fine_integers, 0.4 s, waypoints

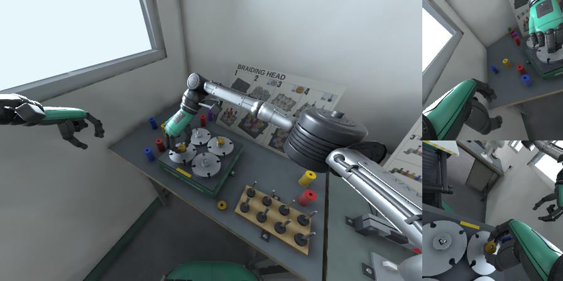R 498 114 91, 0 0 -100, -63 78 0, 19, tips 14 30 124, 23 64 125, 6 64 124, -10 40 63, -21 39 57. L 467 388 157, 0 0 -100, -97 26 0, 38, tips 15 -20 124, 24 -73 125, 6 -73 126, -10 -40 66, -21 -39 60. Base. Head 1 36. Camera 156 2 469, 71 1 -71, 2 -100 0
49789,11351,9118,-10436,29627,20,1860,1423,3041,12361,2320,6443,12473,558,6360,12402,-990,4006,6293,-2112,3924,5661,46728,38809,15656,19135,-24868,-29,3810,1492,-2008,12415,2353,-7303,12532,622,-7333,12557,-954,-4029,6576,-2147,-3892,5986,0,0,0,169,6281

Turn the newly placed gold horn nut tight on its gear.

49805,11284,9061,727,31445,-78,407,1823,5741,11360,2126,4987,11997,522,5229,11919,-985,4007,5893,-2080,3929,5384,46688,38818,15697,19136,-24872,-23,3893,1507,-2004,12412,2350,-7298,12534,620,-7350,12562,-954,-4029,6580,-2112,-3916,5961,1,16,10,197,6287
